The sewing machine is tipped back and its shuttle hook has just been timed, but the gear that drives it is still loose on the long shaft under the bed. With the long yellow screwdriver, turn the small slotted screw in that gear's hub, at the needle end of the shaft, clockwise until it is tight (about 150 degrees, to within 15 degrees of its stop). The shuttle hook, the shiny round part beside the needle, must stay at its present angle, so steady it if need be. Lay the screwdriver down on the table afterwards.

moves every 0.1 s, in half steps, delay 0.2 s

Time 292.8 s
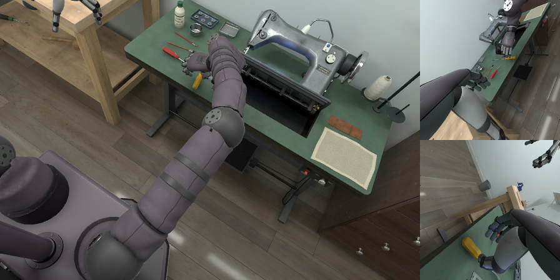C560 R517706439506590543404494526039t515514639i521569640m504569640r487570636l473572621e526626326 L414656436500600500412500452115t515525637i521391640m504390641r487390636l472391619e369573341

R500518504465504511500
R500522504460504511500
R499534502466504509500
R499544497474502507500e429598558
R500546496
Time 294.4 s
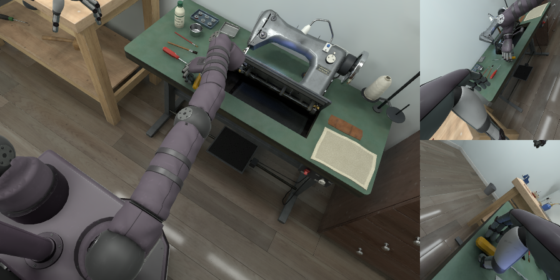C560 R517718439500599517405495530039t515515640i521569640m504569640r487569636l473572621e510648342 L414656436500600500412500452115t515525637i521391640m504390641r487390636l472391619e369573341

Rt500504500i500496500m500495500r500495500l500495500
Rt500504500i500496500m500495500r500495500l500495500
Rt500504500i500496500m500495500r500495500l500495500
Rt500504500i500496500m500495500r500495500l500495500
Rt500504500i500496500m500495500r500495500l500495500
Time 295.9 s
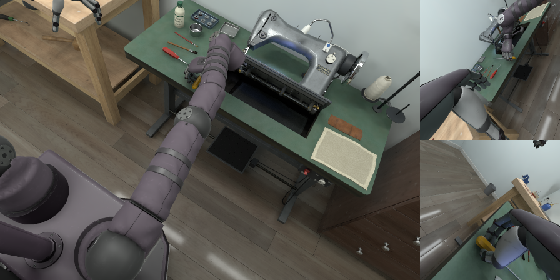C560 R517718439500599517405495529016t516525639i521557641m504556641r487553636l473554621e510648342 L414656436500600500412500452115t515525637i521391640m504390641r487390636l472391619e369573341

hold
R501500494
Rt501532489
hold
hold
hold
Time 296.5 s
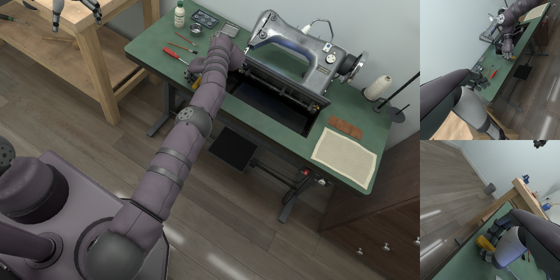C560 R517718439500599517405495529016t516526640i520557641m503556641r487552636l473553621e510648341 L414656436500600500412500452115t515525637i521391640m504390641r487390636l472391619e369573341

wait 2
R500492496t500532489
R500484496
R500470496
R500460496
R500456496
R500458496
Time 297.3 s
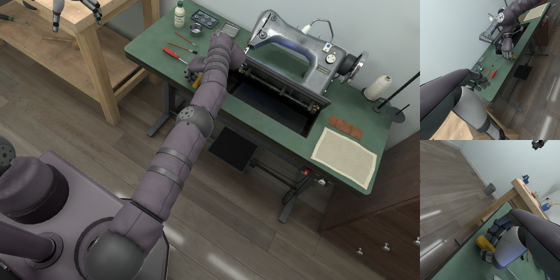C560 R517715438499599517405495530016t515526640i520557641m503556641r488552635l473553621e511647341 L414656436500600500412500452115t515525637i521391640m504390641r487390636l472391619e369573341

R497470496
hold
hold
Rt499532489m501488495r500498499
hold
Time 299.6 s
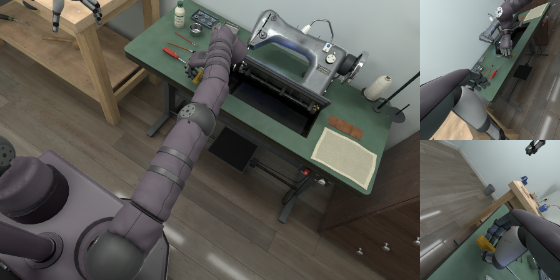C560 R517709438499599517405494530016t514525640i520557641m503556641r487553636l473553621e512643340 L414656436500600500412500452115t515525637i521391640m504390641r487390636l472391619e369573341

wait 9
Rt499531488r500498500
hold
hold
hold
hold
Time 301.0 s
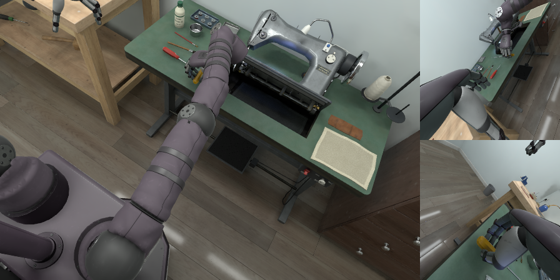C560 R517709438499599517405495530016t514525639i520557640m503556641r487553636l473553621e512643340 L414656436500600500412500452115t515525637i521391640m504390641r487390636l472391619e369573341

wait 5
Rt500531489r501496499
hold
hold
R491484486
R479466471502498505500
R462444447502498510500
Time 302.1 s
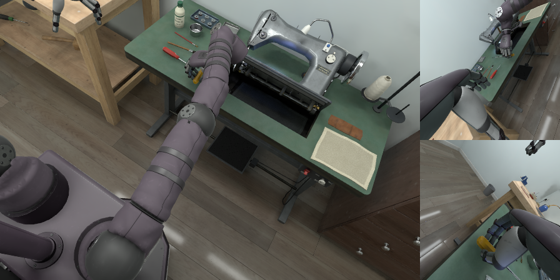C560 R517709438499599517405495530016t514525639i520557640m503556641r487553636l473553621e512643340 L414656436500600500412500452115t515525637i521391640m504390641r487390636l472391619e369573341

R447430425501498516500
R437430409500502522500
R434440398498508530500
R452450396498514538500
R481458402498518542500
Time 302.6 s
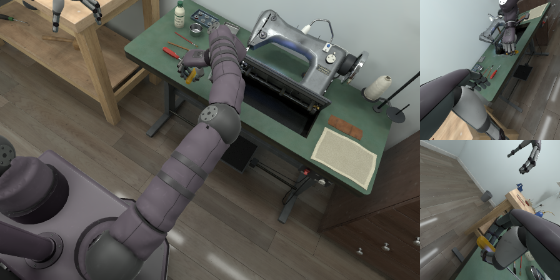C560 R506697425489598517406484530016t514525639i520557640m503556641r487553636l473553621e526621324 L414656436500600500412500452115t515525637i521391640m504390641r487390636l472391619e369573341

R522460414499520545500
R558464427499520545500
R584466438501520546500
R597468444503522547500
R599468448504522545500
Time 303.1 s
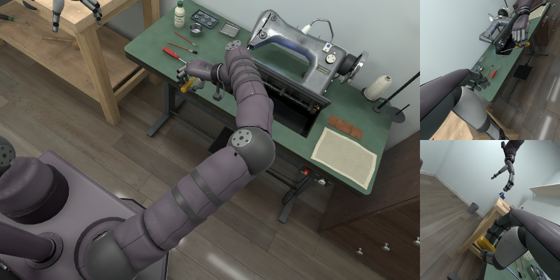C560 R507690409466592519418461541016t514525639i520557640m503556641r487553636l473553621e537616308 L414656436500600500412500452115t515525637i521391640m504390641r487390636l472391619e369573342

R600470451505524543500
R591480459507522542500
R580494472511522544500
R566518494516520542500
R553544516520518540500
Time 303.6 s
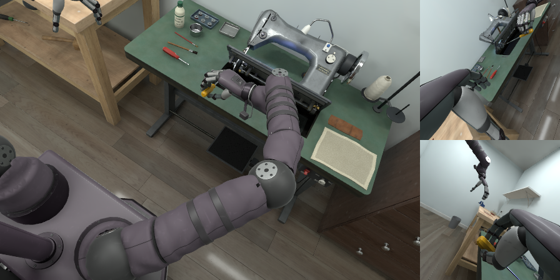C560 R527683400441575531444435551016t514525639i520557640m503556641r487553636l473553621e551627292 L414656436500600500412500452115t515525637i521391640m504390641r487390636l472391619e369573342

R539552529518514530500
R528544533510508519500
R517526524
R507512513503502504500t500531490i499483493m501486493
hold
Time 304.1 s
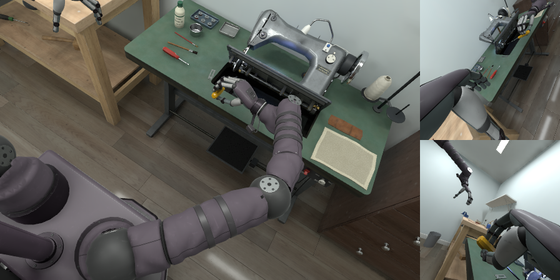C560 R535690404431559543463421548016t514525639i520557640m503556641r487552636l473553621e554643293 L414656436500600500412500452115t515525637i521391640m504390641r487390636l472391619e369573342

hold
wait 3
R498496499
R497496501
hold
hold
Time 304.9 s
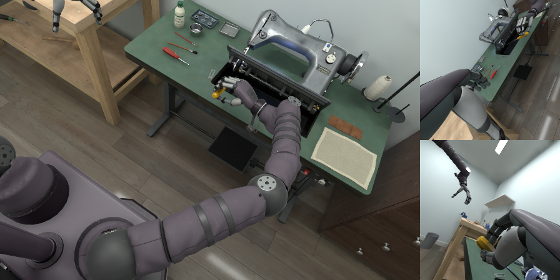C560 R536691406431558544464420548016t514524640i520556640m503555641r487552636l473553621e554646295 L414656436500600500412500452115t515525637i521391640m504390641r487390636l472391619e369573341

hold
hold
hold
hold
Rt500532489i500485494r500496498
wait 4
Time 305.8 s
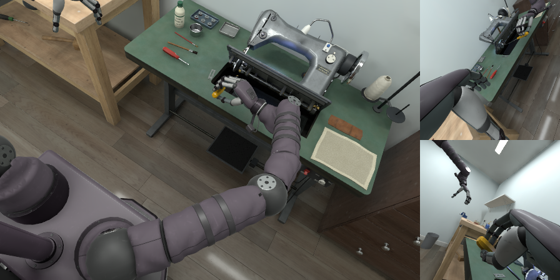C560 R536691406431558544464420548016t514524640i522556640m503555641r487552636l473553621e554646295 L414656436500600500412500452115t515525637i521391640m504390641r487390636l472391619e369573341

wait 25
Rt501532489i498485494m501487492r501495498
hold
hold
hold
hold
hold
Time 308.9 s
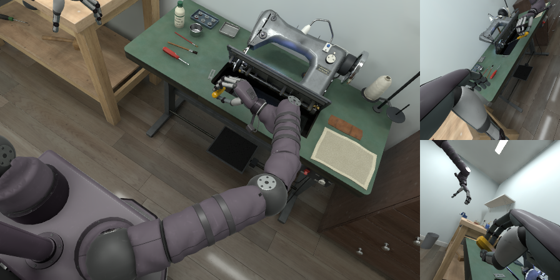C560 R536691406431558544464420548016t514524640i521556640m503555640r487551636l473553621e554646295 L414656436500600500412500452115t515525637i521391640m504390641r487390636l472391619e369573341

hold
hold
hold
hold
hold
hold
hold
hold
hold
hold
hold
hold
hold
hold
hold
hold
hold
hold
hold
hold
hold
hold
hold
hold
Rt499532489m501488493
hold
hold
hold
hold
hold
hold
hold
hold
hold
hold
hold
hold
hold
hold
hold
hold
hold
hold
hold
hold
hold
hold
hold
hold
hold
hold
hold
hold
hold
hold
hold
hold
hold
Rt498532489i498484493m501488494r501495498
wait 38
Rt497532489
hold
hold
hold
hold
hold
hold
hold
hold
hold
hold
hold
hold
hold
hold
hold
hold
hold
hold
hold
hold
hold
hold
R508488506498498495500
R518480514496496491500
R519480519496496491500
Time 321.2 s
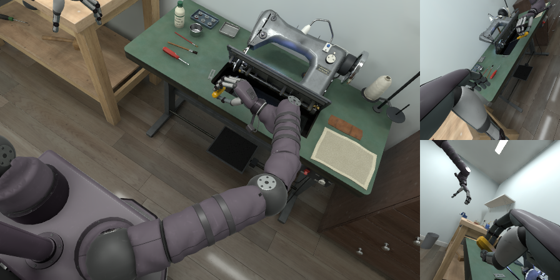C560 R536691406431558544464420548016t514524640i520556640m504555640r487552636l473553621e554646295 L414656436500600500412500452115t515525637i521391640m504390641r487390636l472391619e369573341

R514492516
hold
R503500504
hold
hold
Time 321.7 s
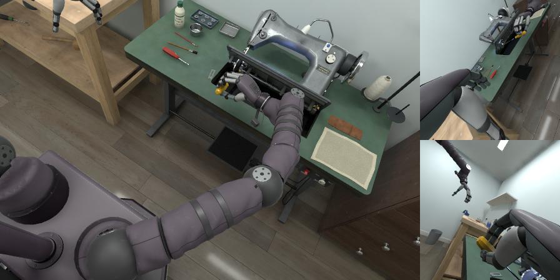C560 R539689409433561541459423549016t514524640i520556640m504555640r487552636l473553621e552645300 L414656436500600500412500452115t515525637i521391640m504390641r487390636l472391619e369573341

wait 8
Ri500485494r501494497
hold
hold
hold
hold
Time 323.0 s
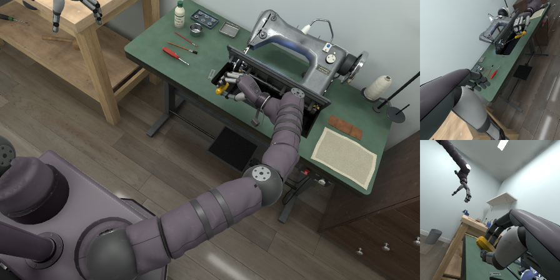C560 R539689409433561541459423549016t514524640i522556640m504555640r487552636l473553621e552645300 L414656436500600500412500452115t515525637i521391640m504390641r487390636l472391619e369573341

hold
hold
hold
hold
hold
hold
hold
hold
hold
hold
hold
hold
Rt499532489m501489494
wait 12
R504500502503500504500
R506504505503502506500
R508504506503502506500
R504502505
hold
R500498500502500501500
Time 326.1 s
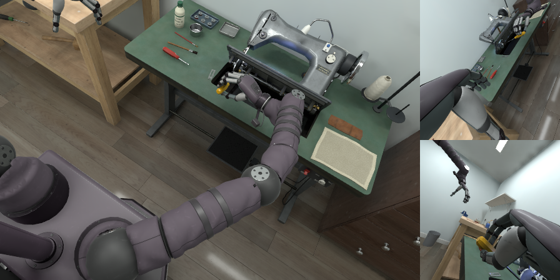C560 R540690410431559542462421548016t514524640i522556640m504555640r487552636l473553621e551648302 L414656436500600500412500452115t515525637i521391640m504390641r487390636l472391619e369573341

hold
hold
hold
hold
hold
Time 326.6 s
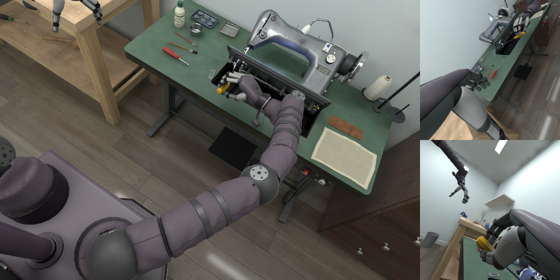C560 R540690411431558543463420548016t514524640i522556640m504555640r487552636l473553621e551649302 L414656436500600500412500452115t515525637i521391640m504390641r487390636l472391619e369573341

hold
hold
hold
hold
hold
hold
Rt500532490i498485494m500489495
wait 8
R499500497
R499502497
hold
hold
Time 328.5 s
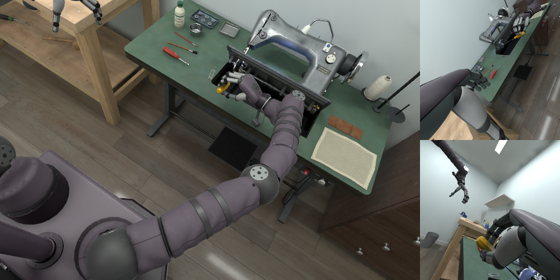C560 R540690411431558543463420548016t514524640i521556641m504555641r486551636l473553621e551649302 L414656436500600500412500452115t515525637i521391640m504390641r487390636l472391619e369573341

R499498497
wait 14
Rt499532489i498484493m501489494r502494497
hold
hold
hold
hold
R497498501
R496496503
hold
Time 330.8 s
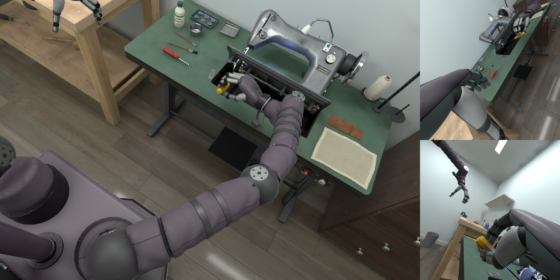C560 R540691411431558543463420548016t514524640i520556641m504555640r487551635l473553621e551649302 L414656436500600500412500452115t515525637i521391640m504390641r487390636l472391619e369573341

R497496501
hold
hold
Rr501495497
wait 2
Rr501496498
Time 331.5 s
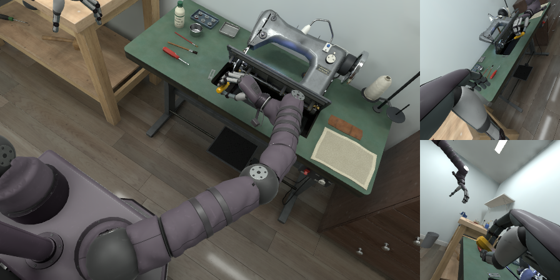C560 R540690411431558543463420548016t514524640i520556641m504555640r488551635l473553621e551649302 L414656436500600500412500452115t515525637i521391640m504390641r487390636l472391619e369573341

hold
hold
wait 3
Rr500497498
hold
hold
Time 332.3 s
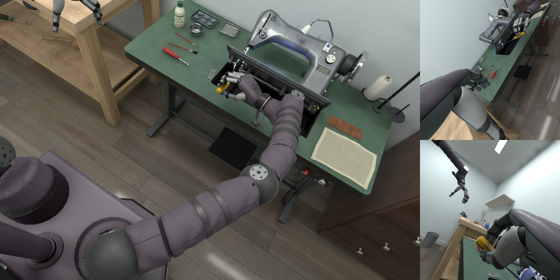C560 R540690411431558543463420548016t514524640i520556641m504555640r488552635l473553621e551649302 L414656436500600500412500452115t515525637i521391640m504390641r487390636l472391619e369573341

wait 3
Rr500498499
hold
hold
R497498496
R495498497
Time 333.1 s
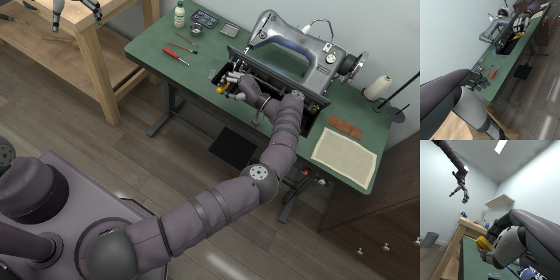C560 R540690411431558543463420548016t514524640i520556641m504555640r487553635l473553621e551649302 L414656436500600500412500452115t515525637i521391640m504390641r487390636l472391619e369573341

R492502498
R491502500
hold
hold
hold
hold
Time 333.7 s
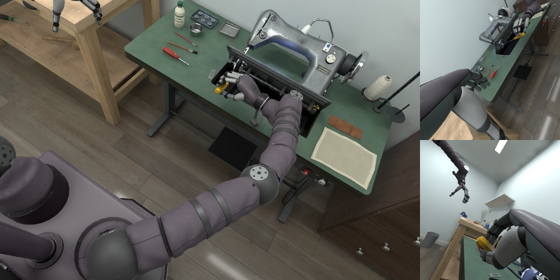C560 R538691411431558543463420548016t514524640i520556641m504555640r487553635l473553621e551649302 L414656436500600500412500452115t515525637i521391640m504390641r487390636l472391619e369573341

hold
hold
Rm500488494r501498500
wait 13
Rt501532488i500484493
R498496495
R502498492
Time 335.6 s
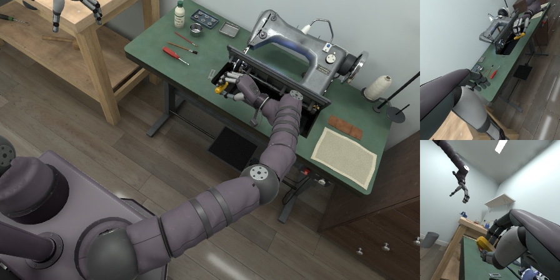C560 R538691411431558543463420548016t514525640i520556641m503555640r488553635l473553621e551649302 L414656436500600500412500452115t515525637i521391640m504390641r487390636l472391619e369573341

R506500489
hold
hold
hold
hold
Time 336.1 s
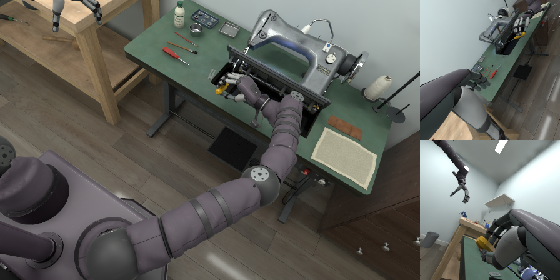C560 R539691410431558543463420548016t514524640i522556640m503555640r488553635l473553621e551649301 L414656436500600500412500452115t515525637i521391640m504390641r487390636l472391619e369573341

hold
hold
hold
hold
hold
hold
hold
hold
Rt502532489i498485494m501487493r499499500
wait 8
R499498497
R498498495
R503498490
R508500489
hold
hold
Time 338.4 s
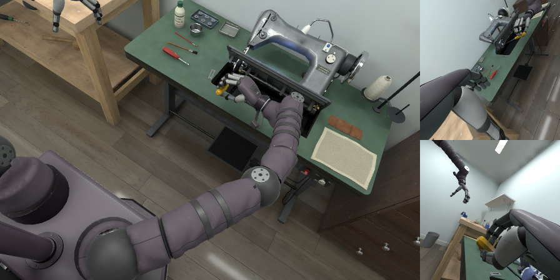C560 R539691409431558543463420548016t514525640i522556641m504555640r487553636l473553621e552649301 L414656436500600500412500452115t515525637i521391640m504390641r487390636l472391619e369573341

hold
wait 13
Rt502532489i498484493r501498500
hold
hold
hold
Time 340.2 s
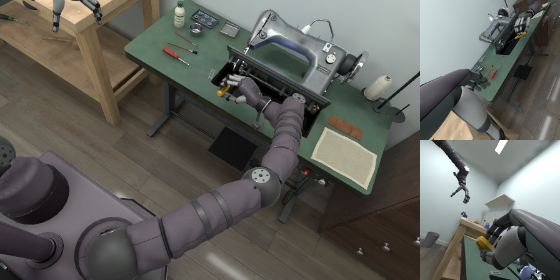C560 R540692409431558543463420548016t514525640i521556641m504555640r487552636l473553621e552649300 L414656436500600500412500452115t515525637i521391640m504390641r487390636l472391619e369573341

hold
R500496500
R502496501
hold
hold
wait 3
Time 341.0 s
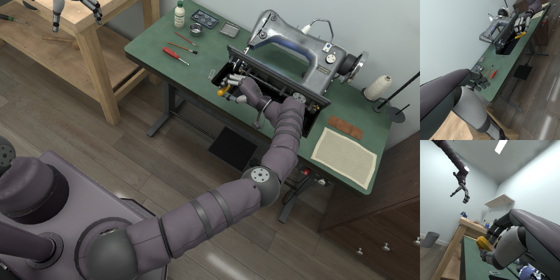C560 R541691409431558543463420548016t514525640i521556641m504555640r487552636l473553621e552649301 L414656436500600500412500452115t515525637i521391640m504390641r487390636l472391619e369573341

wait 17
R497496496
R494494499
R495492502
R495492502
R497494501
hold
hold
hold
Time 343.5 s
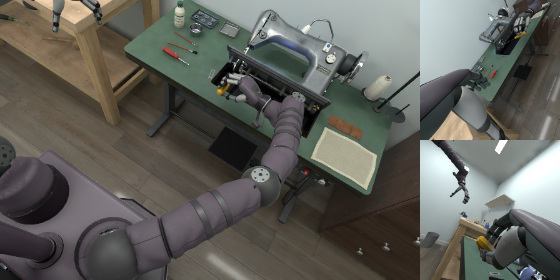C560 R540690410431558543463420548016t514525640i521556641m504555640r487552636l473553621e552648301 L414656436500600500412500452115t515525637i521391640m504390641r487390636l472391619e369573341

hold
hold
hold
hold
hold
hold
hold
hold
hold
hold
hold
hold
hold
hold
hold
hold
R500498500
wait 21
R500500500
hold
hold
R500498500
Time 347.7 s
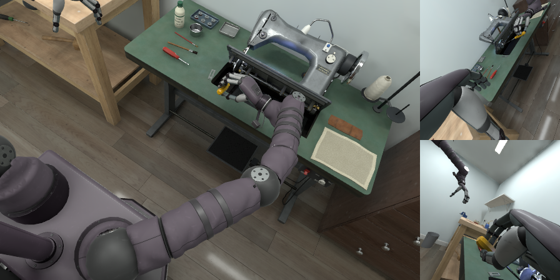C560 R540691410431558543463420548016t514525640i521556641m504555640r487552636l473553621e551649301 L414656436500600500412500452115t515525637i521391640m504390641r487390636l472391619e369573341

hold
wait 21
R500498500
hold
hold
hold
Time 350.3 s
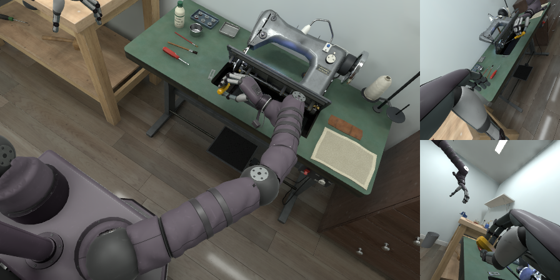C560 R540691410431558543463420548016t514525640i521556641m504555640r487552636l473553621e551649302 L414656436500600500412500452115t515525637i521391640m504390641r487390636l472391619e369573341

hold
hold
hold
hold
Rt501532489r499498499
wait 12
R500498500
R500500500
hold
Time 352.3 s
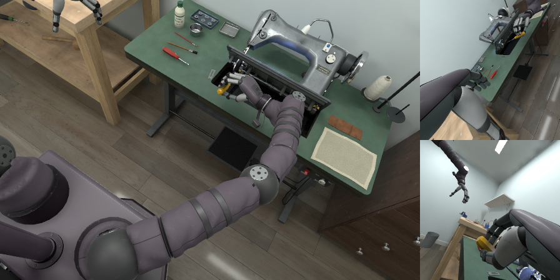C560 R541691410431558543463420548016t514525640i521556641m504555640r486552636l473553621e551649302 L414656436500600500412500452115t515525637i521391640m504390641r487390636l472391619e369573341

hold
hold
hold
hold
hold
Rt500532489
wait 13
R499498502
hold
hold
hold
hold
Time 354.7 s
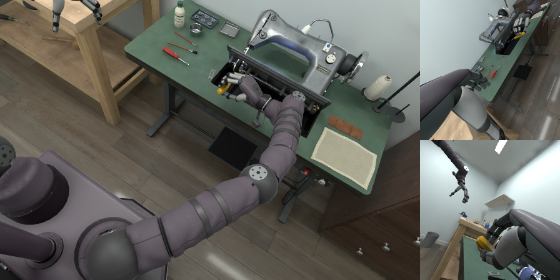C560 R540691411431558543463420548016t514525640i521556641m504555640r486552636l473553621e551650303 L414656436500600500412500452115t515525637i521391640m504390641r487390636l472391619e369573341

hold
Rt499532490r501498500
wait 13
Rt498532489r500497499
hold
R500498500
R498494499
R496494498
hold
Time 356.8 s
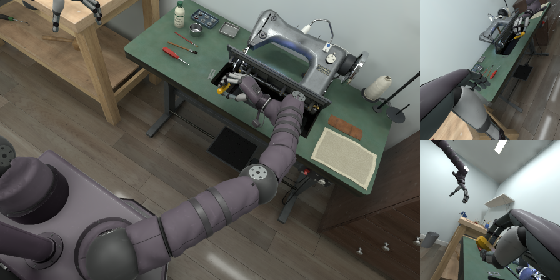C560 R540691411431558543463420548016t514525640i521556641m504555640r486552636l473553621e551650303 L414656436500600500412500452115t515525637i521391640m504390641r487390636l472391619e369573342

R497496496
hold
hold
hold
hold
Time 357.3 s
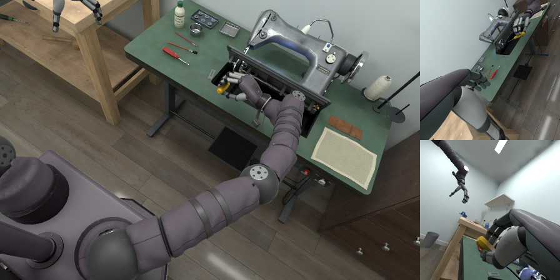C560 R540690411431558543463420548016t514524640i521556641m504555640r486552636l473553621e551649302 L414656436500600500412500452115t515525637i521391640m504390641r487390636l472391619e369573341

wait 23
R501498498r501496498
hold
R503500499
hold
hold
hold
hold
R498500499
hold
R499502497
hold
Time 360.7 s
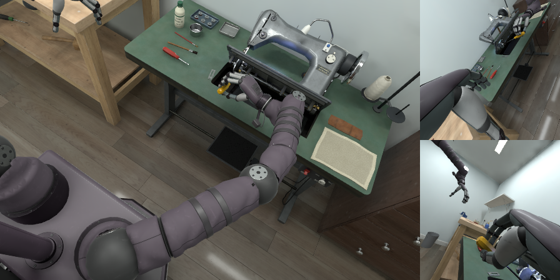C560 R540691411431558543463420548016t514524640i521556641m504555640r486552636l473553621e551649302 L414656436500600500412500452115t515525637i521391640m504390641r487390636l472391619e369573341

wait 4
R499500497
hold
hold
R500500500
hold
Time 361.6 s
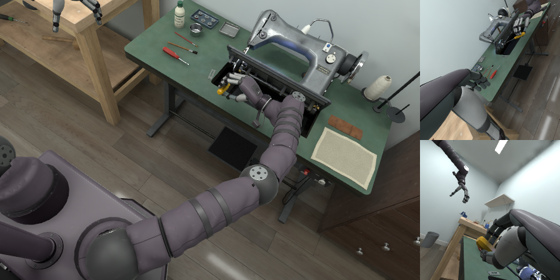C560 R541691410431558543463420548016t514524640i521556640m504555640r486553636l473553621e551650302 L414656436500600500412500452115t515525637i521391640m504390641r487390636l472391619e369573342

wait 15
Rm501488494
hold
hold
hold
hold
hold
hold
hold
hold
hold
hold
hold
hold
hold
hold
Rt500532488
hold
hold
hold
hold
